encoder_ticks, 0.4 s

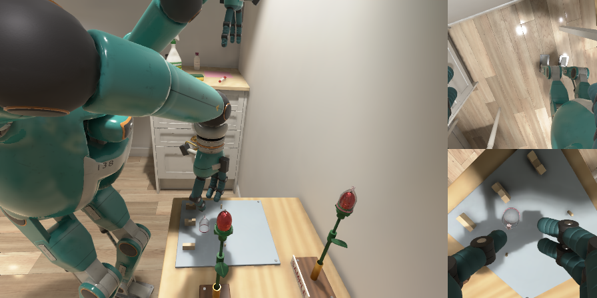R joints 130 48 -104 110 106 -65 6, 438 -51 82, 0 -1 -100, 26 97 -1, 29, tips 0 -24 145, 12 23 146, -12 23 147. L joints 150 2 83 100 -129 -114 7, 363 354 407, 0 0 -100, 0 -100 0, 126, tips 0 75 145, 12 -74 147, -12 -74 147. Torso joints 416. Base. Camera 570 -473 477, -20 85 -49, 96 27 7
3523,2598,865,3294,3250,1303,2119,29,0,-24,145,12,23,146,-12,23,147,3759,2070,2994,3184,585,746,2127,126,0,75,145,12,-74,147,-12,-74,147,416,0,0,2048

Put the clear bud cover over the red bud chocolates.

3503,2582,854,3291,3227,1324,2120,29,0,-24,145,12,22,146,-12,23,147,3759,2070,2995,3185,586,746,2127,126,0,75,145,12,-74,147,-12,-74,147,416,0,0,2048
